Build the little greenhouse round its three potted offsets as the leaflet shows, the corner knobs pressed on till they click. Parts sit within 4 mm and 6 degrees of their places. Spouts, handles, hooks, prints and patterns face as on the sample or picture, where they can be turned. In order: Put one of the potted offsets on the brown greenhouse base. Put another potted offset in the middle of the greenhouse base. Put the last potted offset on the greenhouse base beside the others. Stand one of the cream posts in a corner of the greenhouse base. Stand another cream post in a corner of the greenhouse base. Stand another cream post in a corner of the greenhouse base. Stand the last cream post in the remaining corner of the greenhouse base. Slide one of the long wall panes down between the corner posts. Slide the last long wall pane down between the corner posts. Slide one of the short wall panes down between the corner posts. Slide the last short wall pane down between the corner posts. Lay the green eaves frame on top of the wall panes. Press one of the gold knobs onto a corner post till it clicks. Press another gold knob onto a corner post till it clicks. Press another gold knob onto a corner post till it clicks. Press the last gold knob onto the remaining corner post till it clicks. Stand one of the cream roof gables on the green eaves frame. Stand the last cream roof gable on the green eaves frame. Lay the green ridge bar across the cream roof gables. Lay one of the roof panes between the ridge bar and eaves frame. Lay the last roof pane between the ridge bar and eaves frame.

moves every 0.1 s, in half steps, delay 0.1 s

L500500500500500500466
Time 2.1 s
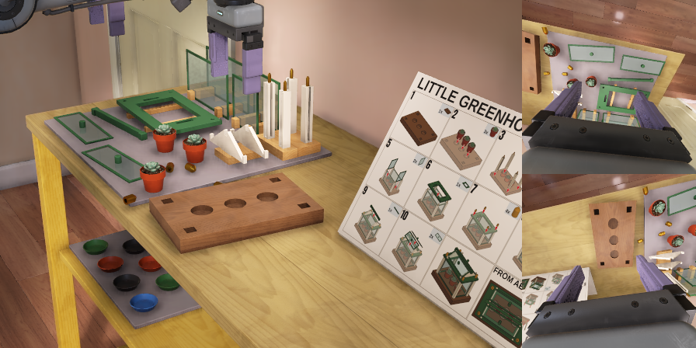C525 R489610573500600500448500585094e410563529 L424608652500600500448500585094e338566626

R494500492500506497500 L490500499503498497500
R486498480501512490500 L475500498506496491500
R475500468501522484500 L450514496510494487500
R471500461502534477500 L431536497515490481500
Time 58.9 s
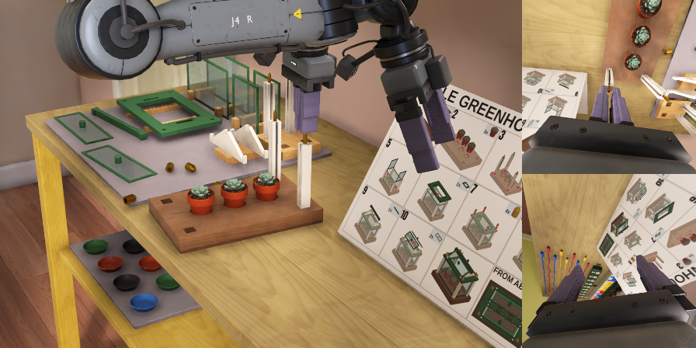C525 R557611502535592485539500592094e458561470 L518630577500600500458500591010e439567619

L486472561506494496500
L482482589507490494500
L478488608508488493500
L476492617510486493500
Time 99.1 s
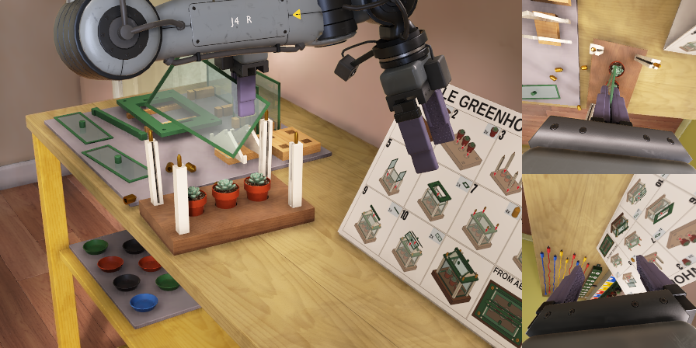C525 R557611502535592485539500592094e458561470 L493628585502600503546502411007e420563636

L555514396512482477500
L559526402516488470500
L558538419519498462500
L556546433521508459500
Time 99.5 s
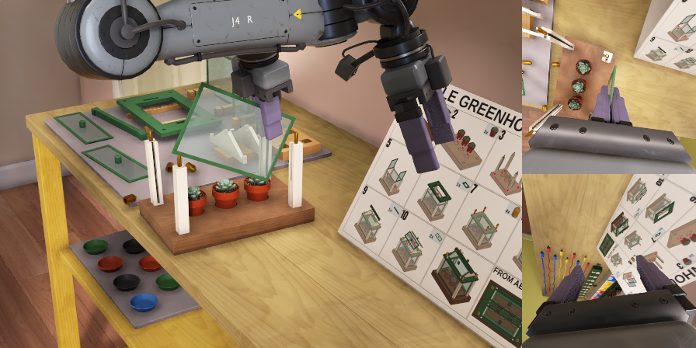C525 R557611502535592485539500592094e458561470 L505630562518597515557502418007e454564634

L550552452522514460500
L539556467523518462500
L528554482519516471500
L517548492511510485500
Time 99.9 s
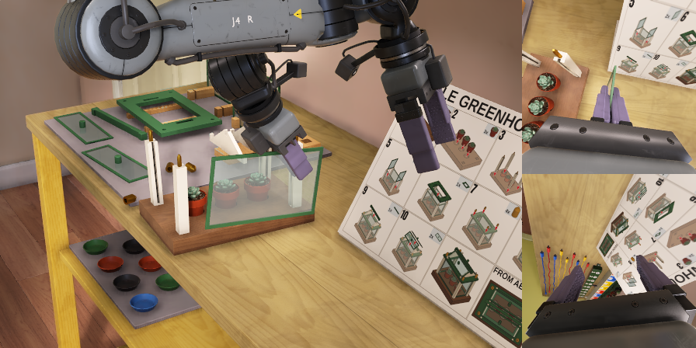C525 R557611502535592485539500592094e458561470 L517642551549583528550499413007e480557617

L504542500504506495500
L497538501
L496528498
L497512497
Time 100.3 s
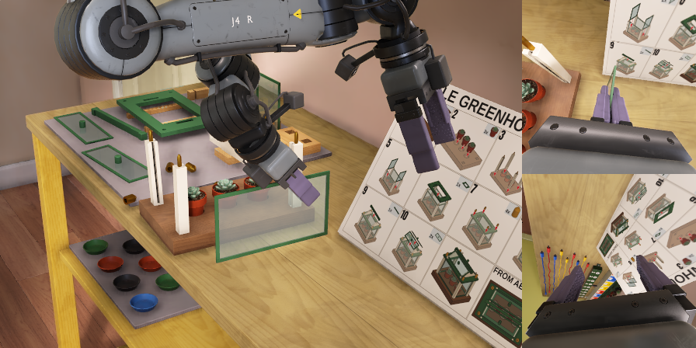C525 R557611502535592485539500592094e458561470 L519651550557577529545501411007e480556607

L500502500500500500500
hold
hold
hold
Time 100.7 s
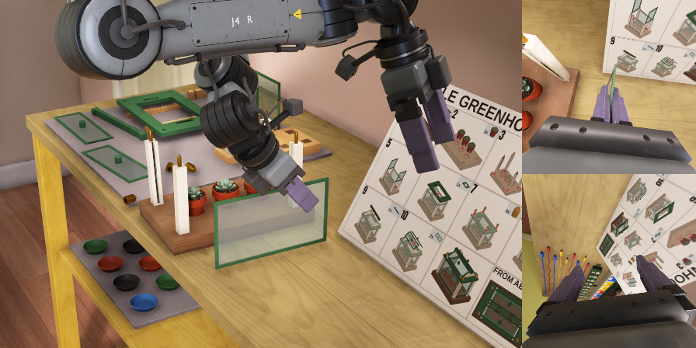C525 R557611502535592485539500592094e458561470 L519653550557577529545501411007e479556606

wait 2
L500502500
L500506500
L498506499
L498504499
hold
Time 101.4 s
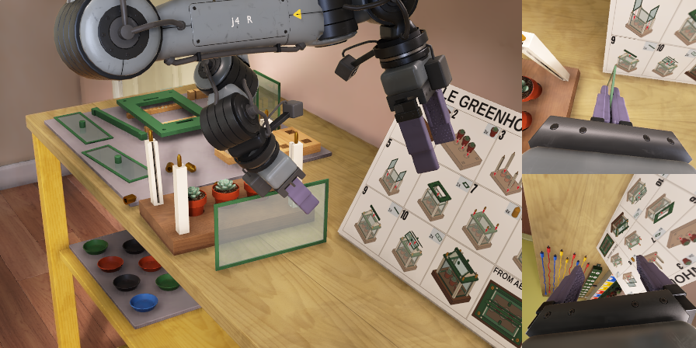C525 R557611502535592485539500592094e458561470 L519654550557577529545501411007e478556605

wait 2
L501500503
L502500505
L503500508
L503500508
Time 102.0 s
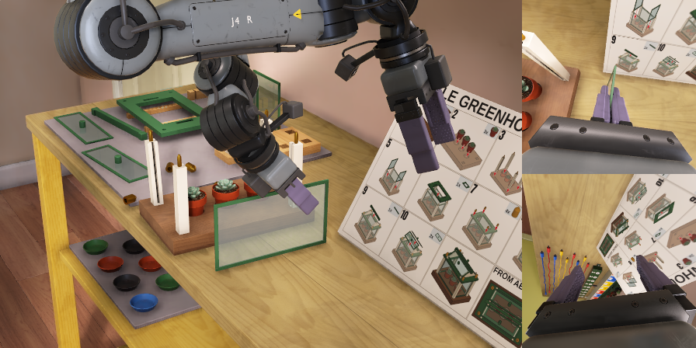C525 R557611502535592485539500592094e458561470 L519654551557577529545501411007e479556605

L502502505
L501506503
L500510500
L500500500
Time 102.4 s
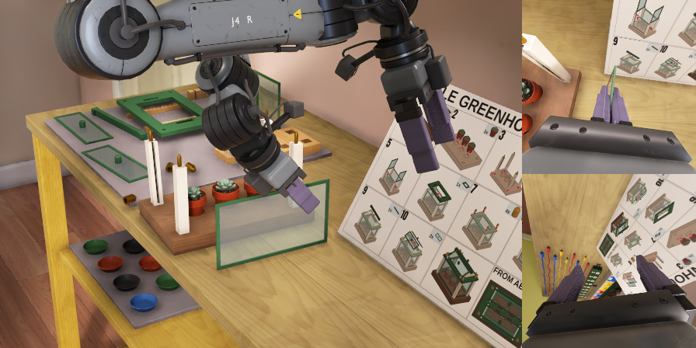C525 R557611502535592485539500592094e458561470 L519655552557577529545501411007e479556606

hold
hold
hold
hold
hold
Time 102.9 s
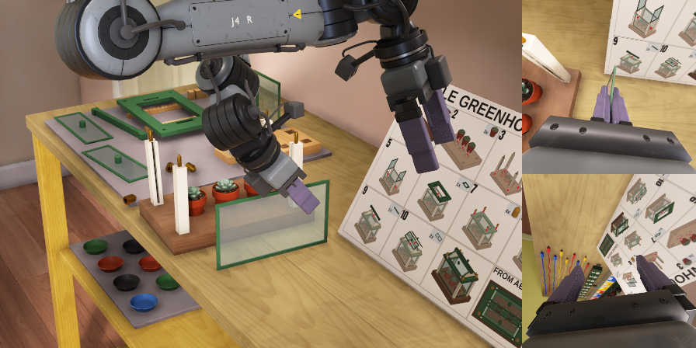C525 R557611502535592485539500592094e458562470 L519655552557577529545501411007e479556606

hold
L500500500500500500510
L500502500500500500509
hold
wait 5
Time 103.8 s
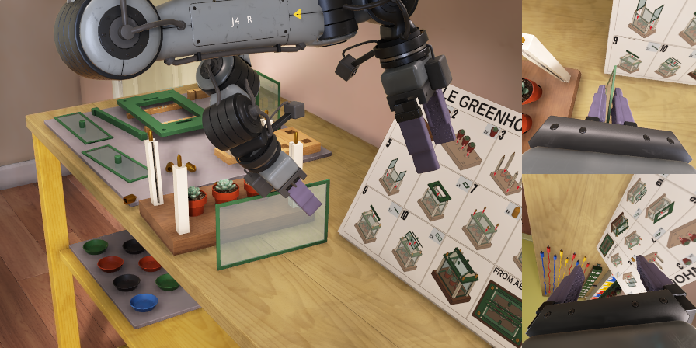C525 R557611502535592485539500592094e458561470 L519655552556577529545501411016e479556606

L496502500495500506500
L492504499490500517500
L491504496487500529500
L488504492482500536500
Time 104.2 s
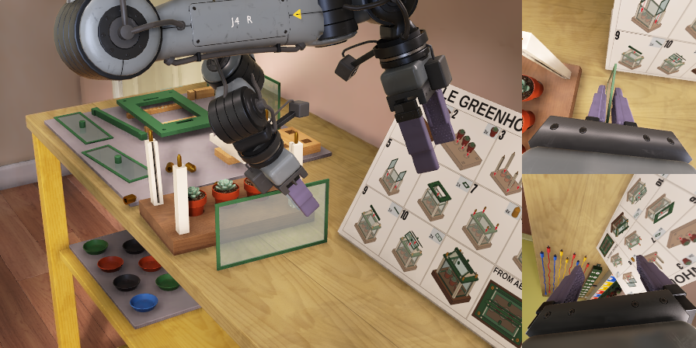C525 R557611502535592485539500592094e458562470 L518656552548584525545500411016e478557610

L486504492477500542500
L486502492476500544500
L488500492479500541500
L488500492482500536500
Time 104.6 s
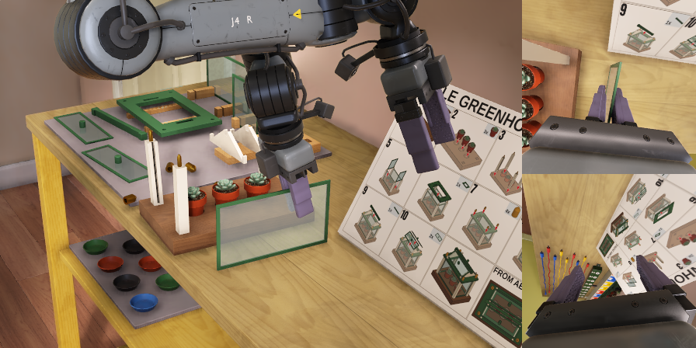C525 R557611502535592485539500592094e458562470 L515656550519598510545500411016e472560616

L491500496486500527500
L495500498490500517500
L497500497496500509500
L498500499498500504500
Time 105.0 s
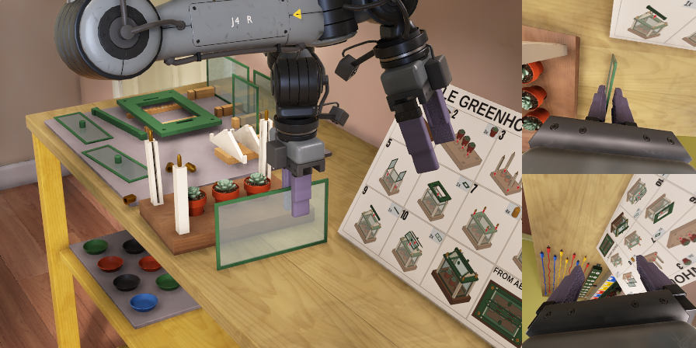C525 R557611502535592485539500592094e458562470 L513656549501600500545500411016e468562614

hold
hold
hold
hold
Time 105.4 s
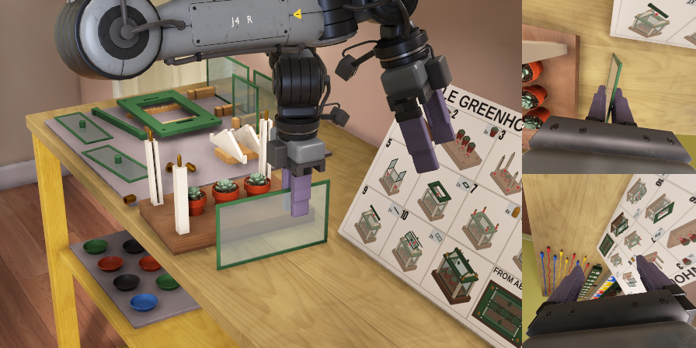C525 R557611502535592485539500592094e458561470 L513656549500600500545500411016e468562613

hold
hold
hold
L503500499500500500484
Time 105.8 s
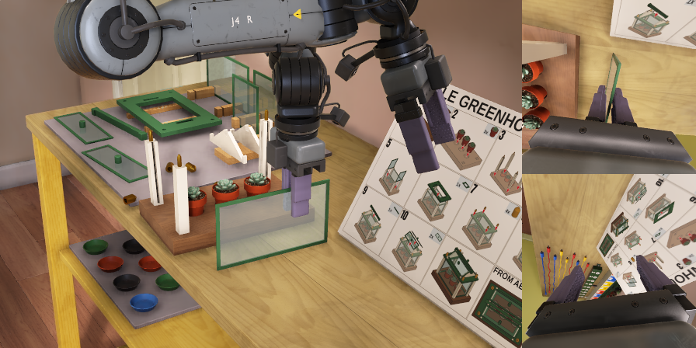C525 R557611502535592485539500592094e458561470 L513656549500600500545500411016e468562613

hold
hold
hold
hold
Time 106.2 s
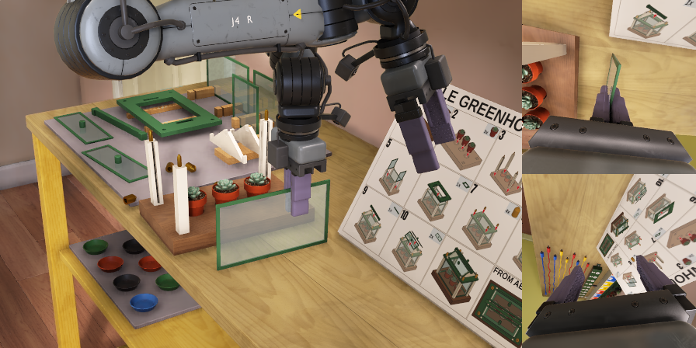C525 R557611502535592485539500592094e458561470 L513656549500600500545500411007e468562613

hold
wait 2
L498480499
L498460499
L500450500
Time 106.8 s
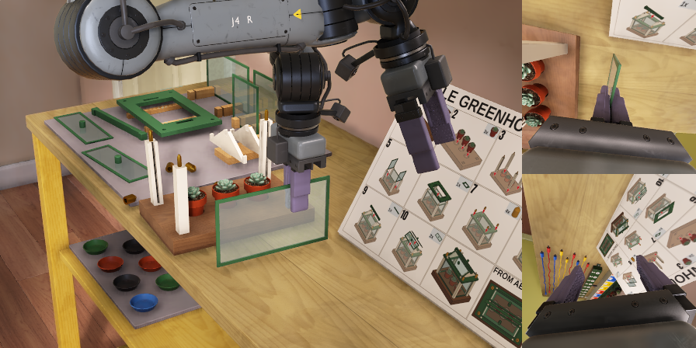C525 R557611502535592485539500592094e458562470 L513653548500600499545499411007e468562614

L504446502502498496500
L505432502506494483500
L504416506511492470500
L496400514511492470500
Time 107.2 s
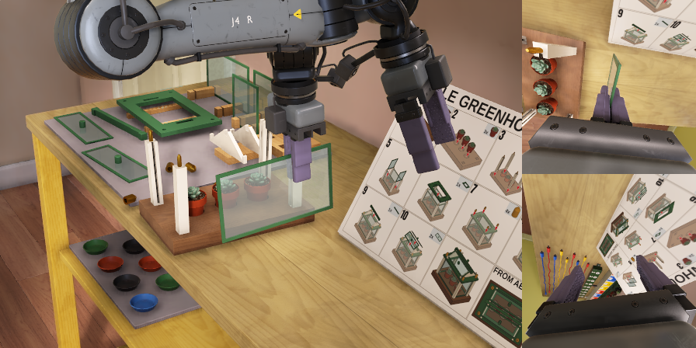C525 R557611502535592485539500592094e458562470 L514639549510599503547498412007e463563618

L488390523506492476500
L473396536501498494500
L460410550497504512500e379520486
L451436561497506523500e358512456
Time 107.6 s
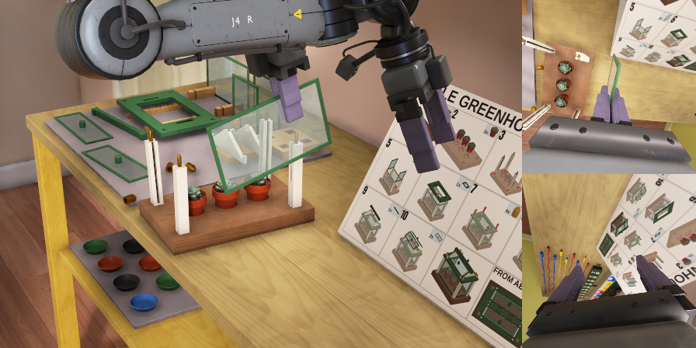C525 R557611502535592485539500592094e458562470 L510615555521598505549494413007e455565625

L451464566494508528500
L460494555494506524500
L471516540496504518500
L486528522
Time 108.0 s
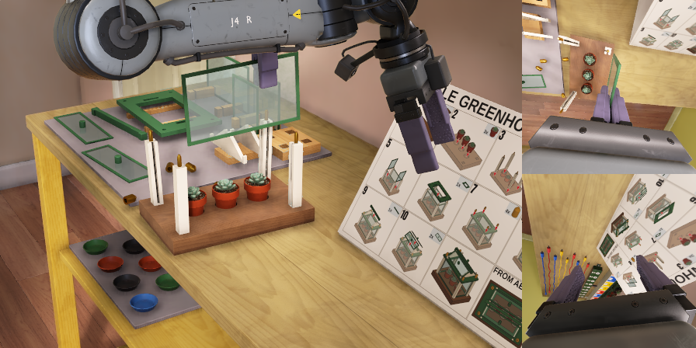C525 R557611502535592485539500592094e458562470 L500609568503600500546499411007e427566614

L496528505
L500518500
L500506500499500502500
hold
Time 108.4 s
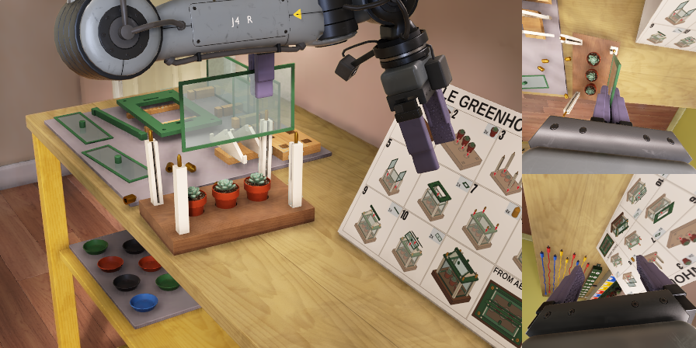C525 R557611502535592485539500592094e458562470 L499614569501600500545500411007e425565615

hold
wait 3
L502502501
L502506501
L502510501
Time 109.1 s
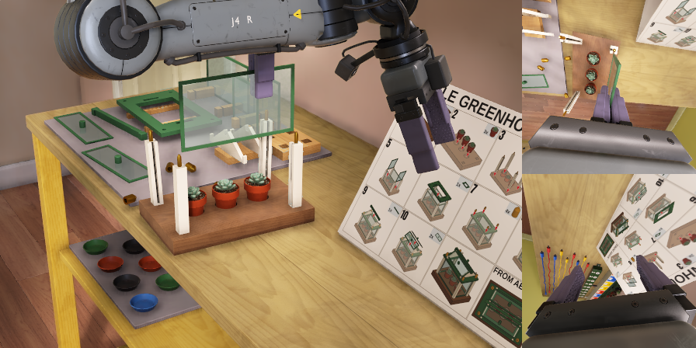C525 R557611502535592485539500592094e458562470 L499614569500600500545500411007e425565614

L500512500
L500510500
L500510500
L500510500
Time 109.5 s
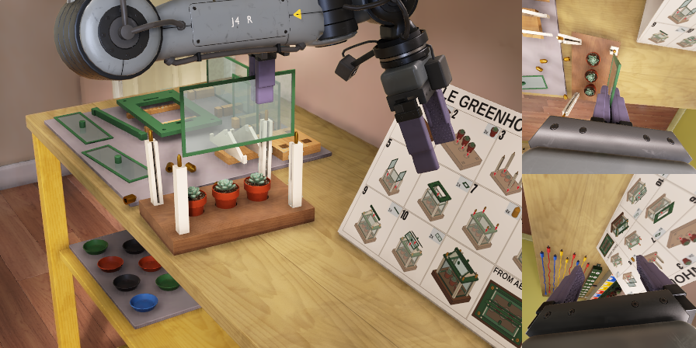C525 R557611502535592485539500592094e458562470 L500617569500600500545500411007e426566616

L500510500
L500510500
L500510500
L500512500
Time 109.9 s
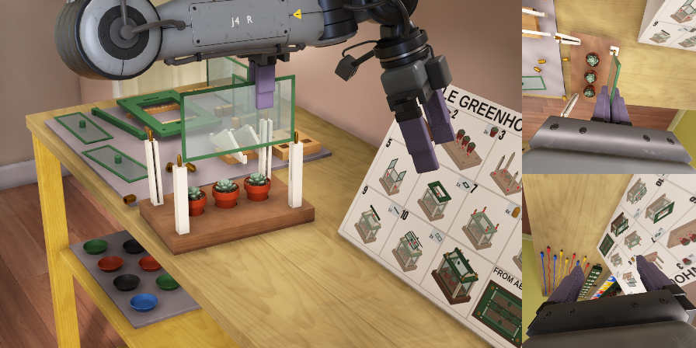C525 R557611502535592485539500592094e458562470 L500619569500600500545500411007e427566617

L500512500
L500510500
L500508500
hold
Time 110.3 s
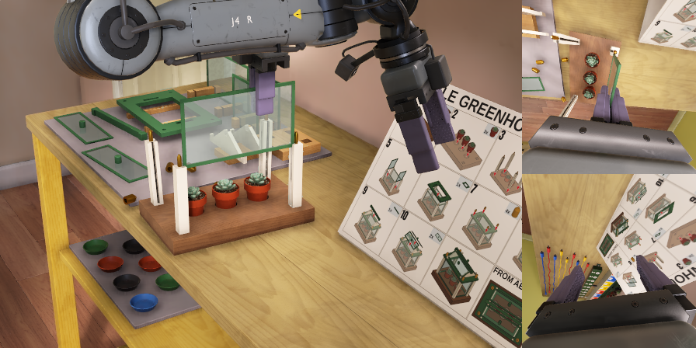C525 R557611502535592485539500592094e458562470 L500621569500600500545500411007e428566619

hold
hold
L500518500
L500538500
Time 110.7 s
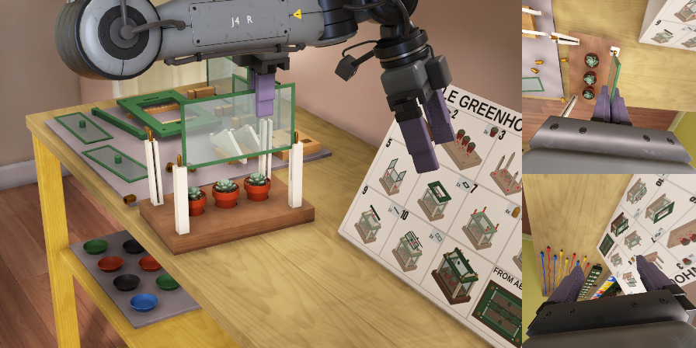C525 R557611502535592485539500592094e458562470 L500622569500600500545500411007e428566619

L500548500
L500554500
L500556500
L500554500
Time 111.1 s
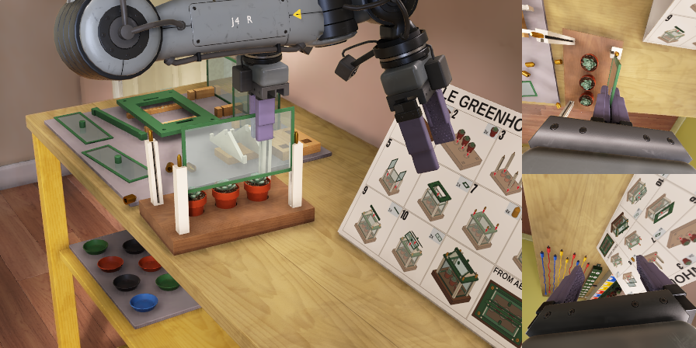C525 R557611502535592485539500592094e458562470 L500634569500600500545500411007e434566626

L498552499
L500548500
L500534500
L500524500
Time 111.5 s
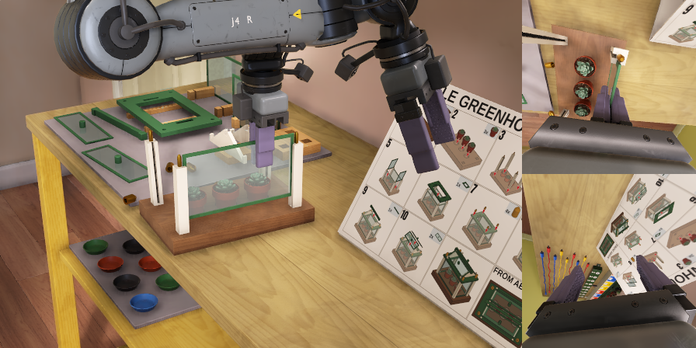C525 R557611502535592485539500592094e458562470 L500645569500600500545500411007e442566631

L500520500
L500516500
L500508500
hold
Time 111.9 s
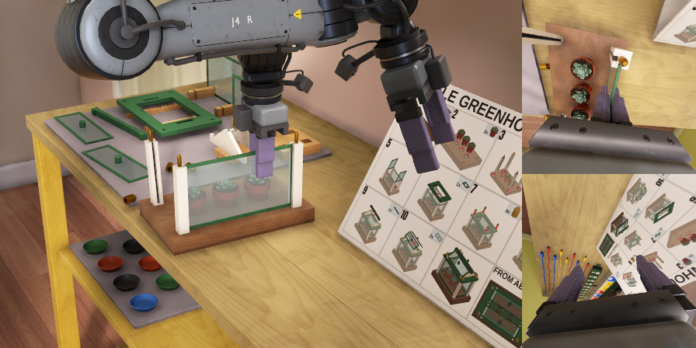C525 R557611502535592485539500592094e458562470 L500649569500600500545500411007e444566632

hold
L500502500500500500515
hold
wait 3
L500500500
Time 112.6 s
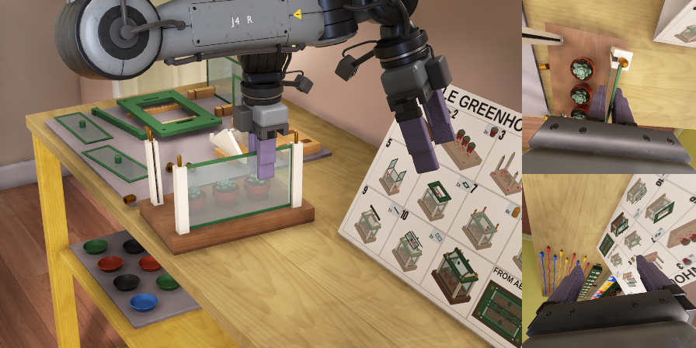C525 R557611502535592485539500592094e458562470 L500649569500600500545500411022e444566632

hold
hold
hold
hold
L500478500
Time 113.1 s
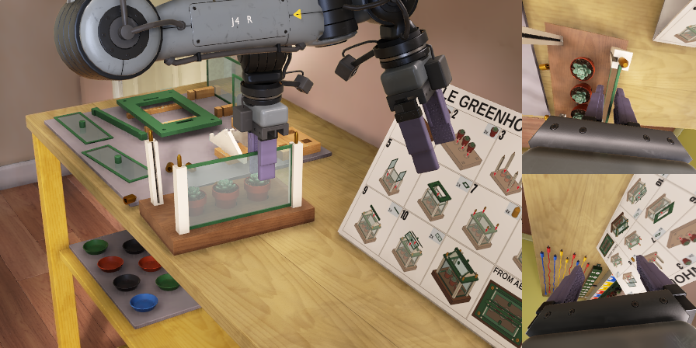C525 R557611502535592485539500592094e458562470 L500649569500600500545500411022e444566632

L500456500
L499444497
L496442498
L488448501495502496500
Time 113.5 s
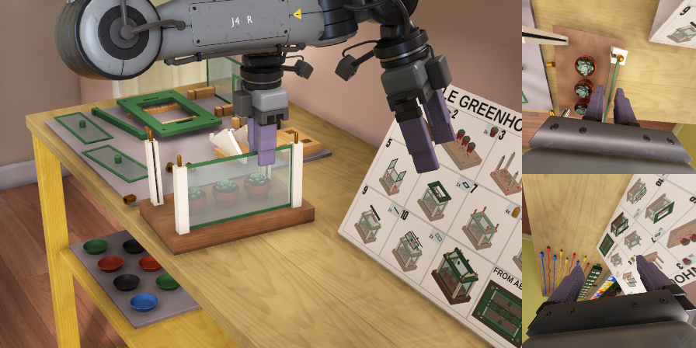C525 R557611502535592485539500592094e458562470 L500641569500600500545500411022e440566630

L473458506489504491500
L449470512483506488500
L424480514481508485500e461466616
L402484518483508488500
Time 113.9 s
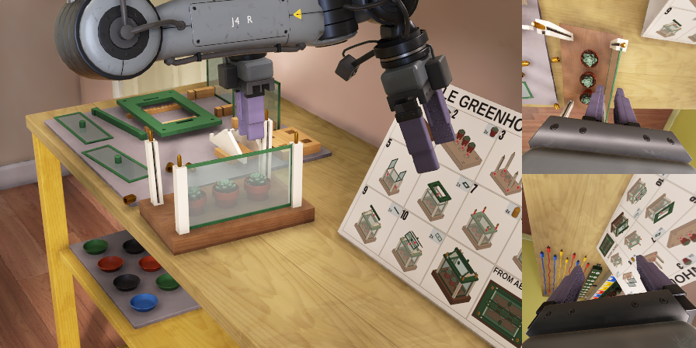C525 R557611502535592485539500592094e458562470 L493631570506599492542490410022e430564637

L392486522490504493500
L387488522503498503500
L388492525515494511500
L404498518518494514500
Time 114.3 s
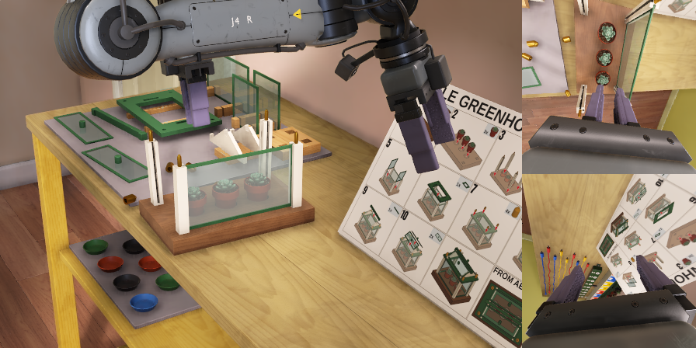C525 R557611502535592485539500592094e458562470 L470628575511598486539483410022e429554663

L427508516518494514500
L453522507513496510500
L479534504508498506500
L495538502
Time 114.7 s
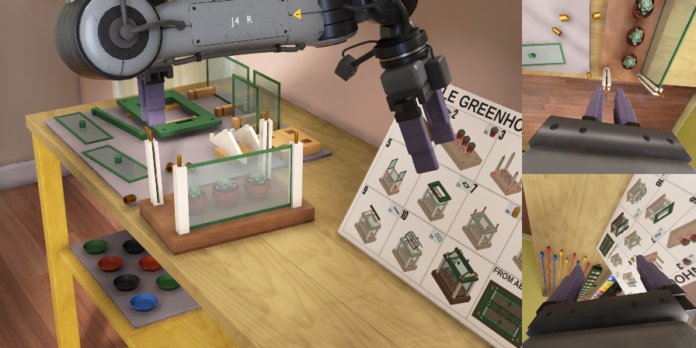C525 R557611502535592485539500592094e458562470 L453630578502600498544497410022e429553664

L498534499
L500520500
L500506500
hold
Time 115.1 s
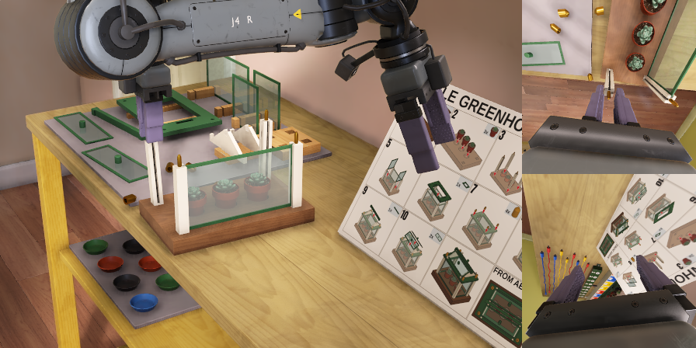C525 R557611502535592485539500592094e458562470 L453637579501600500545500411022e431555662

hold
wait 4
L500502500500500500478
hold
hold
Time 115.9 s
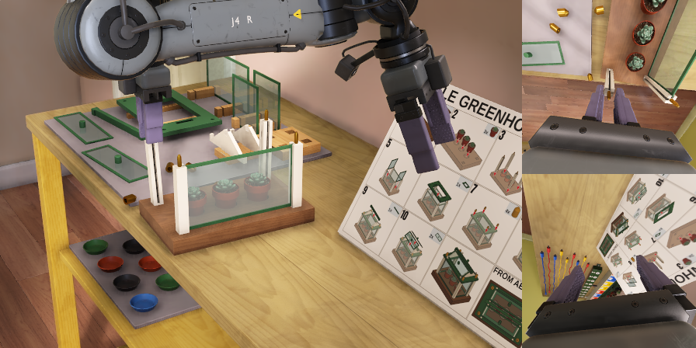C525 R557611502535592485539500592094e458562470 L453637579500600500545499411022e431555662

hold
hold
hold
hold
L505502502
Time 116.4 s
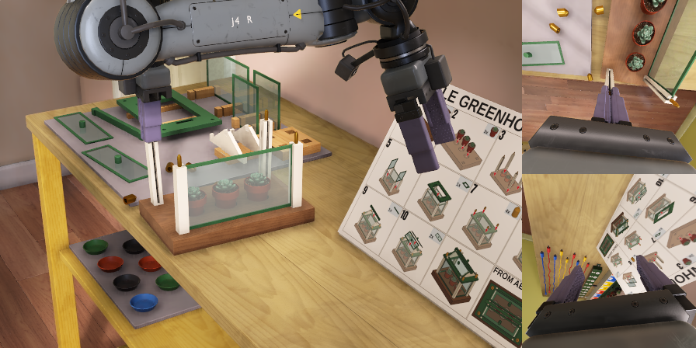C525 R557611502535592485539500592094e458562470 L453637579500600500545499411006e431555662

L509504504
L506510505
L504518506
L500526509
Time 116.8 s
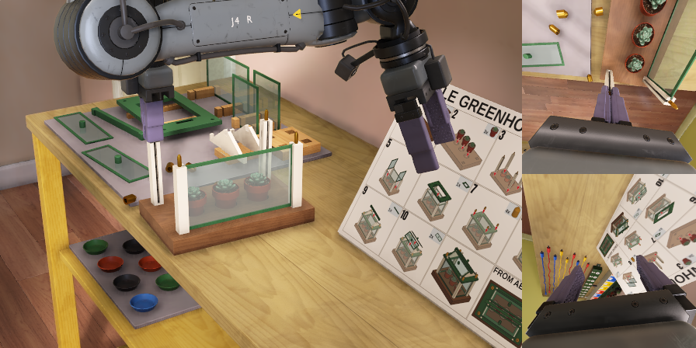C525 R557611502535592485539500592094e458561470 L454637579500600499545499411006e429555662

L498530510
L498530510
hold
L499522506
